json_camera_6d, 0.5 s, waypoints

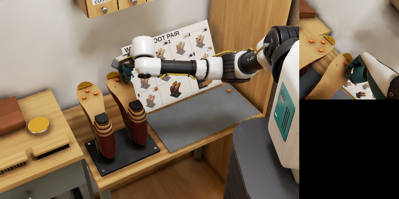R -90 -76 1441, 3 72 69, -61 -53 58, 0, tips 14 39 124, 16 57 126, 6 44 74, -10 40 66, -21 39 59. Base. Camera 1912, -4 -73 -68
{"arm": {"position": [-0.090, -0.076, 1.441], "rotation": [-0.790, 0.439, -0.428, -0.612, -0.533, 0.584], "gripper": 0.000, "thumb": [0.014, 0.039, 0.124], "index": [0.016, 0.057, 0.126], "middle": [0.006, 0.044, 0.074], "ring": [-0.010, 0.040, 0.066], "little": [-0.021, 0.039, 0.059]}, "base": [0.000, 0.000, 0.000]}

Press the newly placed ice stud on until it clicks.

{"arm": {"position": [-0.089, -0.074, 1.444], "rotation": [-0.796, 0.438, -0.418, -0.604, -0.522, 0.603], "gripper": 0.000, "thumb": [0.016, 0.042, 0.123], "index": [0.017, 0.051, 0.124], "middle": [0.007, 0.044, 0.073], "ring": [-0.010, 0.040, 0.065], "little": [-0.021, 0.039, 0.058]}, "base": [0.000, 0.000, 0.001]}
